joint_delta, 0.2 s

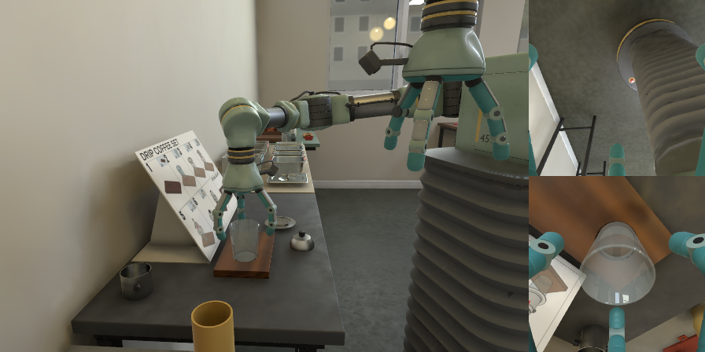R joints 83 20 -84 65 -133 111 99, 615 -137 93, 0 0 -100, 0 100 0, 103, tips 0 -60 147, 51 30 147, -52 30 147. L joints 115 39 -87 119 -104 119 -38, 385 158 306, 0 0 -100, 18 -98 0, 142, tips 0 82 147, 71 -41 147, -71 -41 147. Torso joints 344. Base. Camera 684 547 386, -16 -95 -25, -98 17 -2

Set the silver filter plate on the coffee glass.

R541529487541523529439508t500496500i503502500m496502500
